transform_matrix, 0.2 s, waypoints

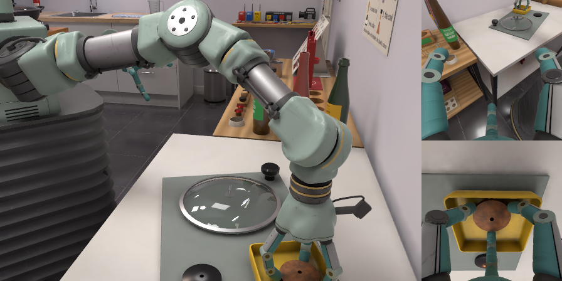R 342 -725 27, 0 -1 -100, -81 -58 1, 60, tips 0 -38 147, 33 18 147, -34 19 147. L 427 86 163, 20 -89 -40, -83 -37 42, 142, tips 0 82 147, 71 -41 147, -71 -41 147. Camera -29 -1051 476, 47 78 -41, 85 -52 -1
right matrix: 0.580 -0.815 -0.003 0.342 -0.815 -0.580 -0.006 -0.725 0.003 0.006 -1.000 0.027; gripper: 0.060; thumb: 0.000 -0.038 0.147; index: 0.033 0.018 0.147; middle: -0.034 0.019 0.147
left matrix: 0.522 -0.829 0.202 0.427 -0.250 -0.375 -0.893 0.086 0.815 0.416 -0.403 0.163; gripper: 0.142; thumb: 0.000 0.082 0.147; index: 0.071 -0.041 0.147; middle: -0.071 -0.041 0.147

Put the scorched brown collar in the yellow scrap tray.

right matrix: 0.579 -0.815 0.000 0.334 -0.815 -0.579 0.001 -0.720 -0.001 0.000 -1.000 0.067; gripper: 0.067; thumb: 0.000 -0.042 0.147; index: 0.037 0.021 0.147; middle: -0.038 0.021 0.147
left matrix: 0.522 -0.829 0.202 0.428 -0.248 -0.374 -0.893 0.086 0.816 0.416 -0.401 0.163
